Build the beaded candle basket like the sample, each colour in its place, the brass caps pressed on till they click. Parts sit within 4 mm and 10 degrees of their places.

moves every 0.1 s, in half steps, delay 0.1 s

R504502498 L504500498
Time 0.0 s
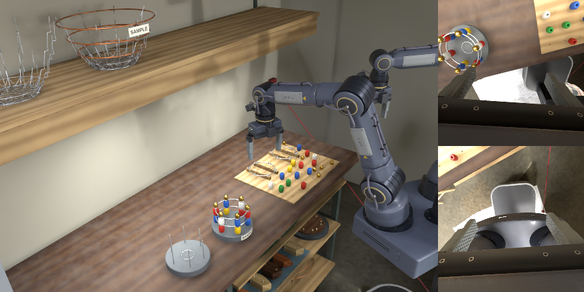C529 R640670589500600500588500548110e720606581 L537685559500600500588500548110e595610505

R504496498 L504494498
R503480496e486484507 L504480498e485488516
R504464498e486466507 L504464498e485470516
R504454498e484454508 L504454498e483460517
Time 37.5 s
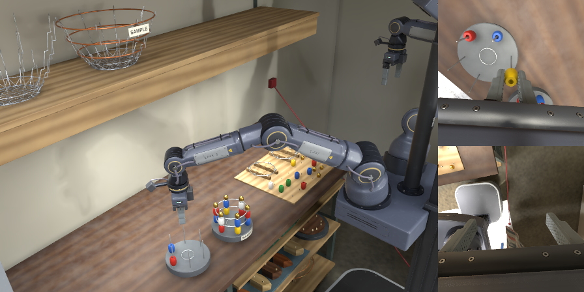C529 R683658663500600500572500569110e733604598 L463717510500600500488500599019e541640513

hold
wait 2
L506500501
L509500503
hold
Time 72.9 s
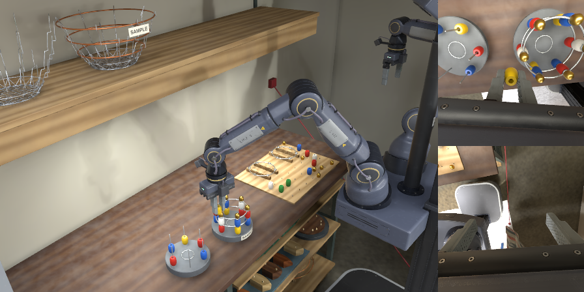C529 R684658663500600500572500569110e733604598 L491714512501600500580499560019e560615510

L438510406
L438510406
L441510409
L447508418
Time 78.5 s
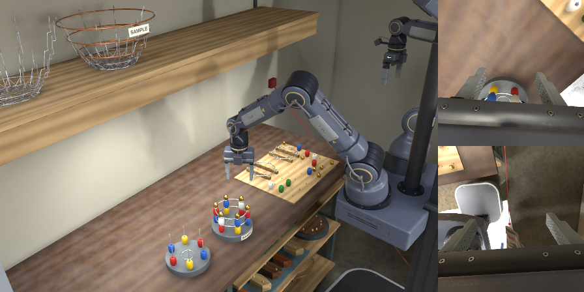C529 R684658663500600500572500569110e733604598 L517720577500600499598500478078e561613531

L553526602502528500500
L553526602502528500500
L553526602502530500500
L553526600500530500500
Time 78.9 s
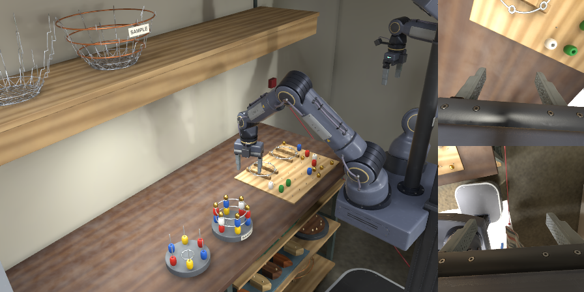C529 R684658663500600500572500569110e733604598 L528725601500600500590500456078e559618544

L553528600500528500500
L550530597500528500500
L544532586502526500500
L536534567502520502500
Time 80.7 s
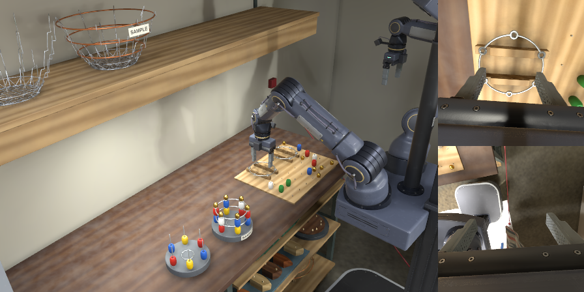C529 R684658663500600500572500569110e733604598 L541738627500600500575500434078e559630565

L499546494500498500500
L501536496500498502516
L504522497
L502508498500500500500
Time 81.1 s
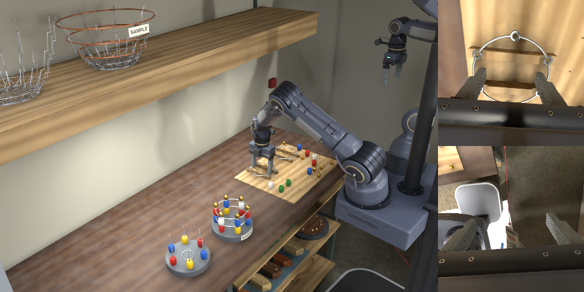C529 R684659663500600500572500569110e733604598 L541745627500600500576500435078e558634567

hold
hold
hold
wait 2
L502480498
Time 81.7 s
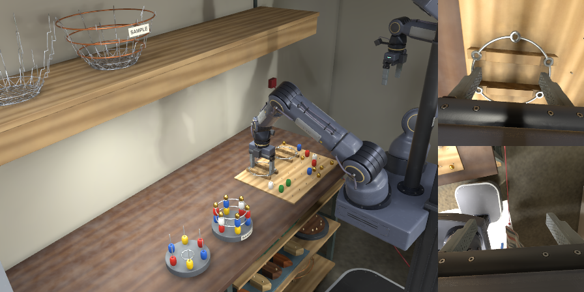C529 R684659663500600500572500569110e733604598 L541745627500600500576500435091e557634567

L501458494500498500500
L490432477500492500500
L477420451500486500500
L461426428500482500500
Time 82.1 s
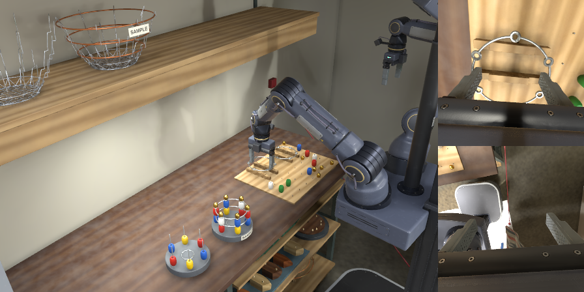C529 R684659663500600500572500569110e733604598 L538733622500600500579500439091e559626560

L451442411500480500500
L448454402500478500500
L445458400500478500500
L445460400500480500500
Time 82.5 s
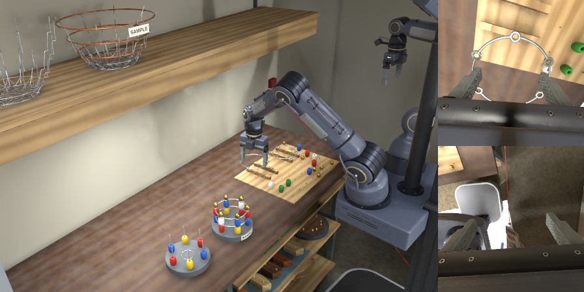C529 R684658663500600500572500569110e733604598 L528722604500600500588500452091e559617544

L448462402500480500500
L445468396500480500500
L445478396500480500500
L442492395498480500500
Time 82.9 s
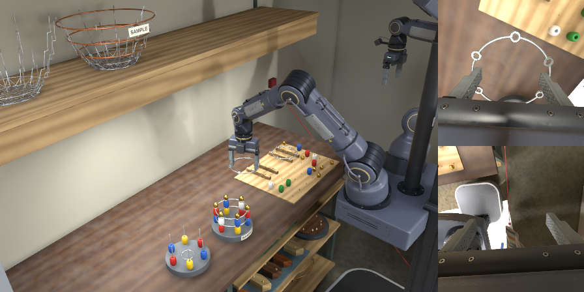C529 R684658663500600500572500569110e733604598 L516715583500600501594500465091e561613531

L442502395498480500500
L442508395500480500500
L443508397500480500500
L442508395500478500500
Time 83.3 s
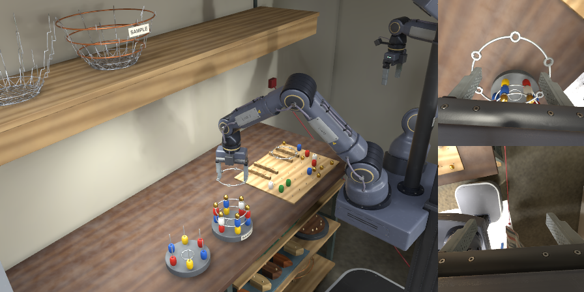C529 R684658663500600500572500569110e733604598 L504716562500600500598500479091e560614522

L445508396500480500500
L444508392500480502500
L445508398500480502500
L442508395500478500500
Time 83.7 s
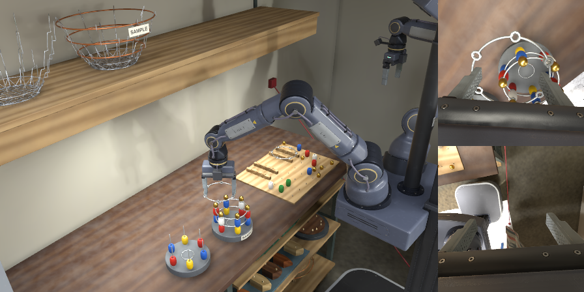C529 R684658663500600500572500569110e733604598 L492717540500600500600500493091e557617516

L445510396500480500500
L444510392498480500500
L444508394498480500500
L445508398500480500500
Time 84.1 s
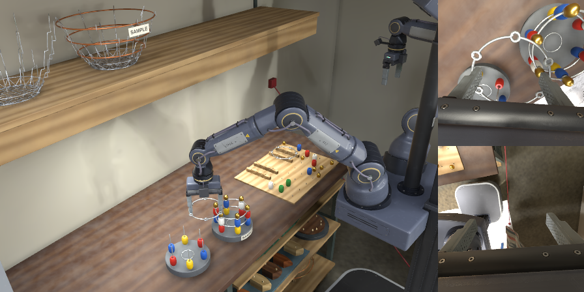C529 R683658663500600500572500569110e733604598 L480719519501600500600500508091e551625510

L445508398500480502500
L453506411500482502500
L462506424500486502500
L474504446500492500500
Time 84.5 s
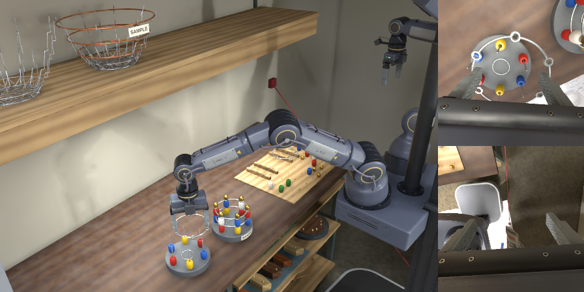C529 R683658662500600500572500569110e733604598 L468721498500600500598500521091e545636505

L486504470500496500500
L496500487
hold
L504500499
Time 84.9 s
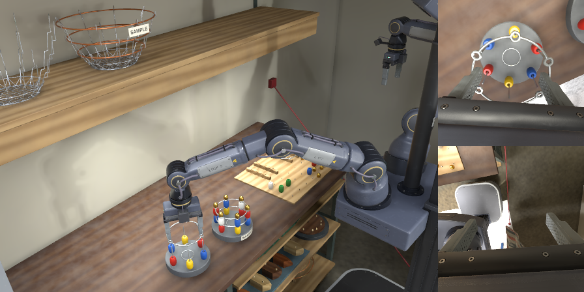C529 R683658663500600500572500569110e733604598 L466721496501600501597499522091e543640503

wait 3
L506500501
L507500503
hold
hold
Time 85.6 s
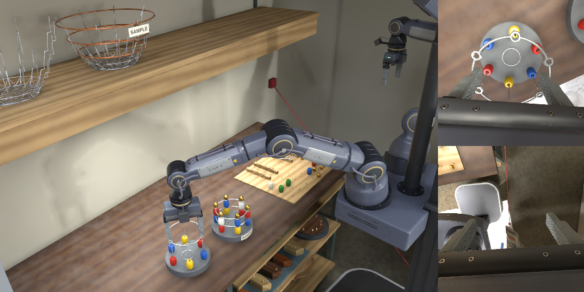C529 R683658662500600500572500569110e733604598 L467721496500600500597500522091e543640503

hold
L506510499498500500500
L506522499
L506534499
L504540497
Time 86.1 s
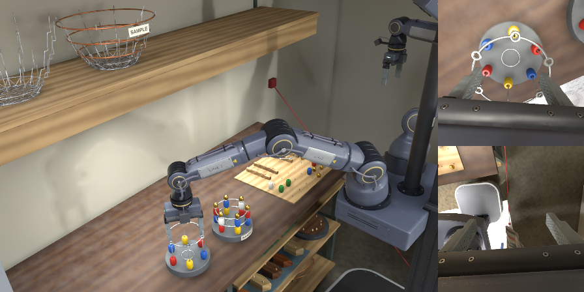C529 R683658663500600500572500569110e733604598 L467724496500600499597500522091e543641504

L504548499
L504554499
L506546499
L506534499
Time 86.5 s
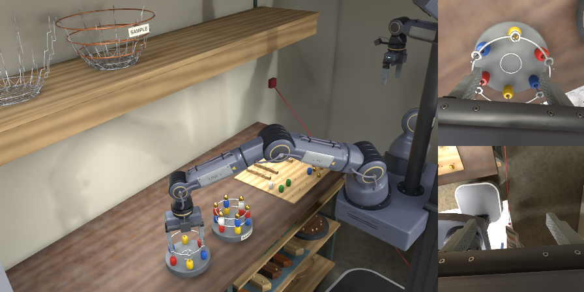C529 R683658663500600500572500569110e733604598 L467734496500600499597500522091e541646503

L504516499
L504506499
hold
L504500499500500500490
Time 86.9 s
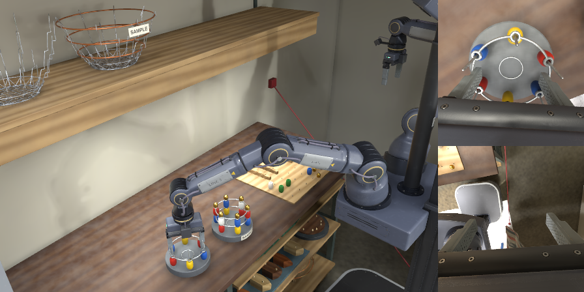C529 R683658663500600500572500569110e733604598 L467737496500600500597500522091e540647503

L504498499500500500490
L504500499500500500490
hold
L504500501500500500495
hold
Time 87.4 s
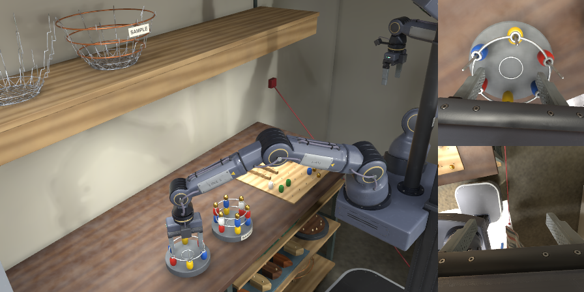C529 R683658663500600500572500569110e733604598 L467737496501600499597500522081e540647503

hold
hold
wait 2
L504482499
L504460499500500502460
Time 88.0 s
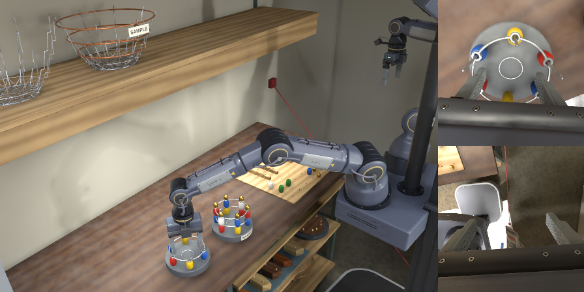C529 R683658663500600500572500569110e733604598 L467737496501600499597499522078e540646503

L504426499500500502460
L511406504500500500460
L527408526500498500500
L550432550502498500466
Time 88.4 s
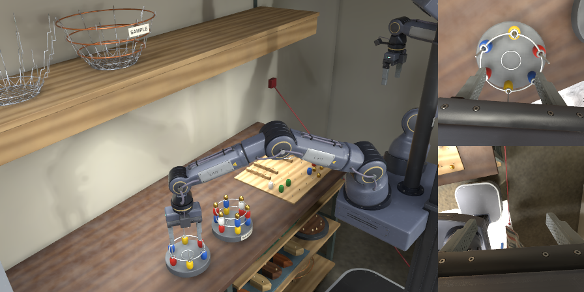C529 R683658662500600500572500569110e733604598 L468721497500600499597500523063e545636504

L568466571
L577490579502498502500
L583502587504498501500
L580502583504498501500
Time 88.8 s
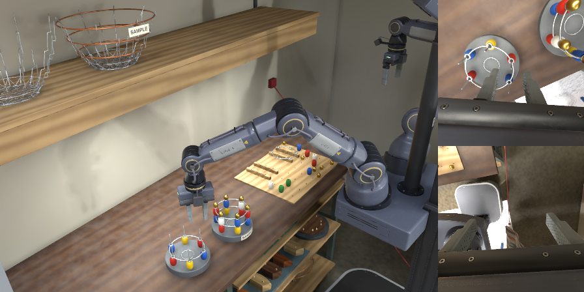C529 R683658663500600500572500569110e733604598 L481715512499600501597501524036e556620508

L578504583504498501500
L578504583504498501500
L578504583506498499500
L580504585506498499500
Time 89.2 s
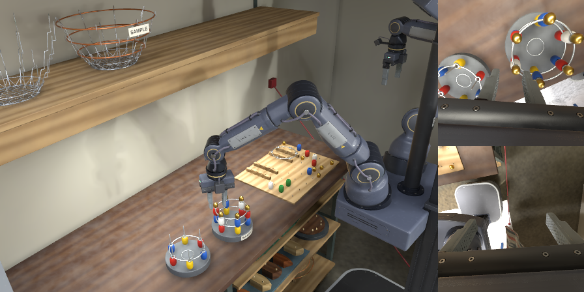C529 R683658663500600500572500569110e733604598 L497715529498600504597501526036e564611511

L578504583504496501500
L578504583504498501500
L578504583504498501500
L578504581504498499500
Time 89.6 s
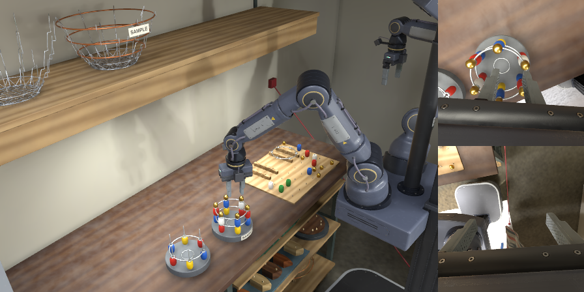C529 R684658663500600500572500569110e733604598 L513716547497600507596501527036e571606514

L578506581504498499500
L578510581504498501500
L578514583504498501500
L578516583504498501500
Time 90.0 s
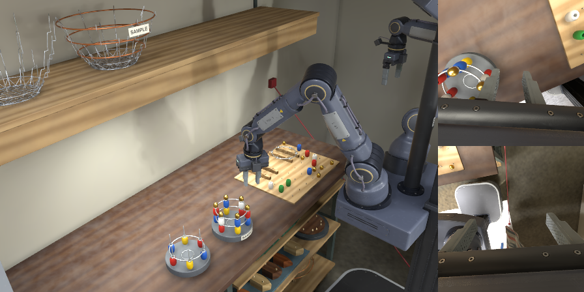C529 R684658663500600500572500569110e733604598 L529717564496600509596501529036e574604519

L578516583504498501500
L576514582504496501500
L578514583506496499500
L578516581
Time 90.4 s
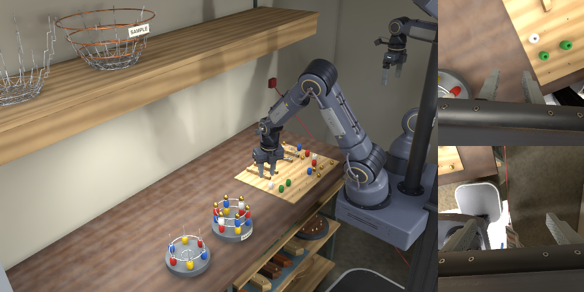C529 R684658663500600500572500569110e733604598 L544720582495599512595501531036e574603528

L578516581504498501500
L576516582504498501500
L576514582506498501500
L576514582504496501500e509518586
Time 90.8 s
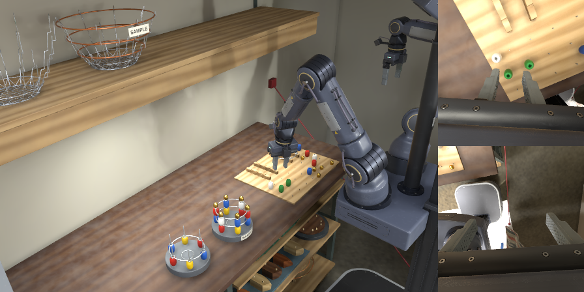C529 R684658663500600500572500569110e733604598 L560723599495599514595501532036e577604543

L578516583504496501500e518520588
L578516583504498501500
L578516581506498501500
L578514583506498501500
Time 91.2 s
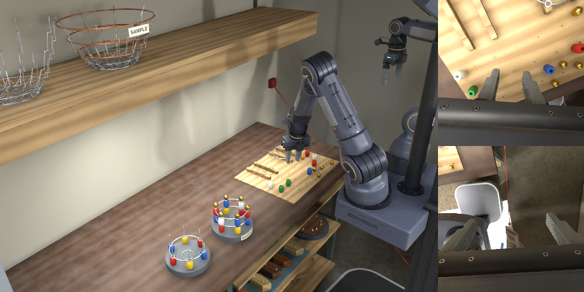C529 R684659663500600500572500569110e733604598 L576726617493598517594501534036e585606559

L578516581504498501500
L578516581504498501500
L577518579504498501500
L571518577504498501500
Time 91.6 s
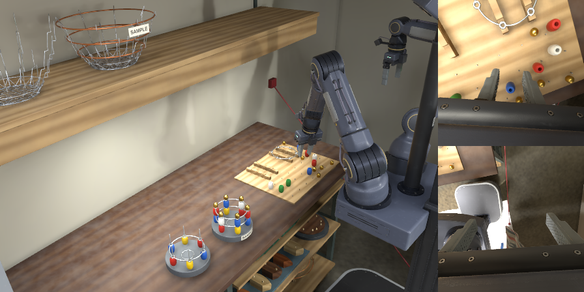C529 R684659663500600500572500569110e733604598 L592729635492598519593501536036e596611574

L560522564504498499500
L550526552504498499500
L532526531
L517522513
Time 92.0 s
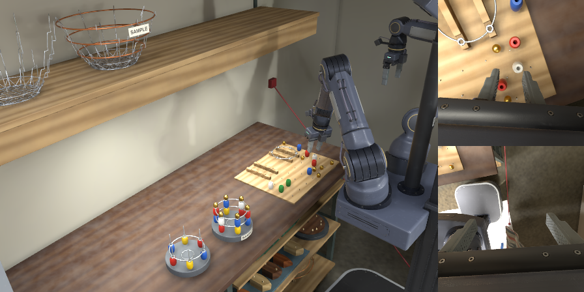C529 R684659663500600500572500569110e733604598 L604734648491597521593500537036e604618583

L504512501
hold
hold
hold
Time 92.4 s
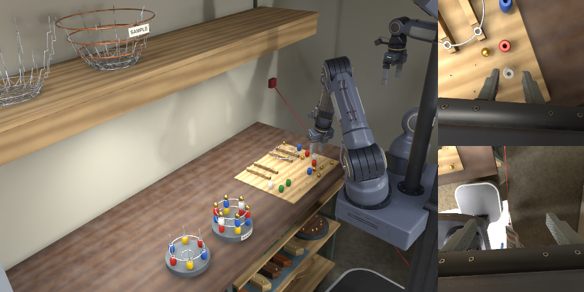C529 R684659663500600500572500569110e733604598 L605736649491597522593500537036e605619584

hold
L499502496
L497502494
L497502492
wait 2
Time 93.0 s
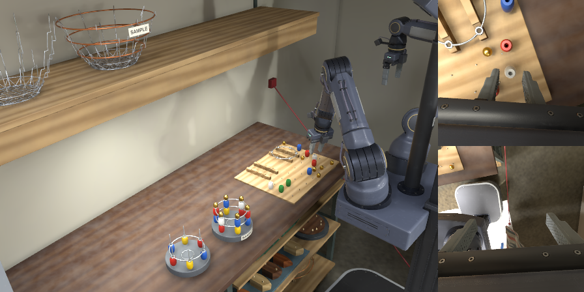C529 R684659663500600500572500569110e733604598 L604736649491597522593500537036e604618584

hold
L502520498
L500540498
L499546496
L499536496
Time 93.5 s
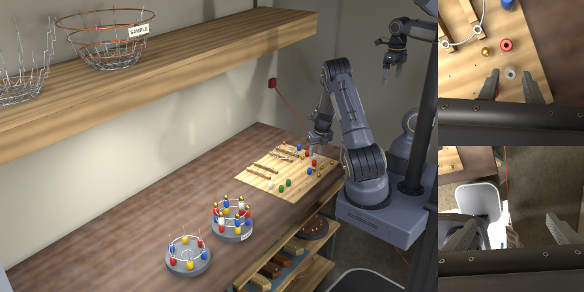C529 R684659663500600500572500569110e733604598 L604741649491597521593500537036e605622587

L501520496
hold
hold
L501502496502500502474
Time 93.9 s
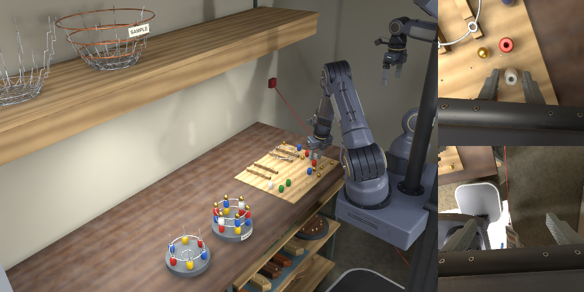C529 R684659663500600500572500569110e733604598 L604745649491597522593500537036e606623589

hold
L501502496500500500500
hold
hold
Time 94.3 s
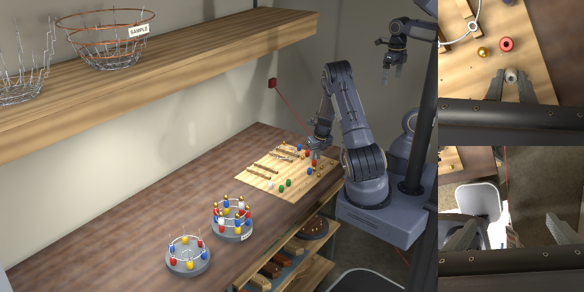C529 R684659663500600500572500569110e733604598 L604745649491597522593500537021e606623589

hold
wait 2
L502482498
L499458494
L489430486500496500500
